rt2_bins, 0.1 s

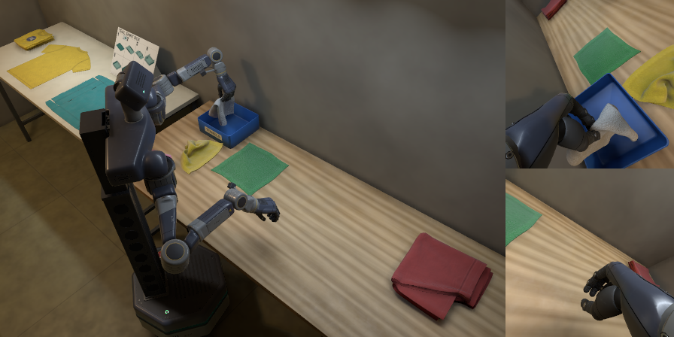R 453 -275 933, 8 2 -100, 96 26 8, 11, tips 15 34 124, 21 59 125, 4 59 125, -13 60 122, -28 62 109. L 435 494 998, -18 27 -95, -52 79 32, 4, tips 17 -31 125, 21 -50 126, 8 -50 126, -13 -48 122, -28 -49 110. Base. Camera 203 -1384 2305, 13 71 -69, 97 -24 -6

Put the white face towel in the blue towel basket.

0 128 128 128 128 128 128 226 128 128 128 128 128 128 128 128 128 128 128 128 128 128 128 127 128 124 128 128 128 254 128 128 128 128 128 128 128 128 128 128 128 128 128 128 128 128 128 128
